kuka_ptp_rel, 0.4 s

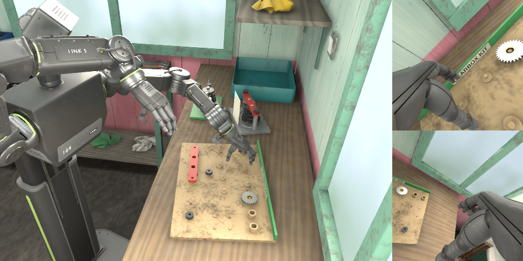R joints 153 17 -113 109 110 -69 83, 425 8 416, 0 0 -100, 100 0 0, 81, tips 13 -10 103, 18 89 104, 3 90 105, -11 90 102, -24 88 86. L joints 53 64 -62 104 42 -68 62, 554 341 88, 0 0 -100, -95 -31 0, 76, tips 12 5 105, 20 -83 105, 6 -84 106, -8 -34 55, -18 -32 50. Torso joints 750. Base. Camera 836 -567 883, -38 73 -57, 89 46 0

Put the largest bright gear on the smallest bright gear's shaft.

R: PTP_REL {A1 0.06, A2 -0.08, A3 0.06, A4 0.01, A5 0.04, A6 -0.03, A7 0.08}
L: PTP_REL {A1 3.75, A2 -16.36, A3 -1.44, A4 -13.50, A5 -4.42, A6 -2.87, A7 -0.61}
L: GRIP(76.0)
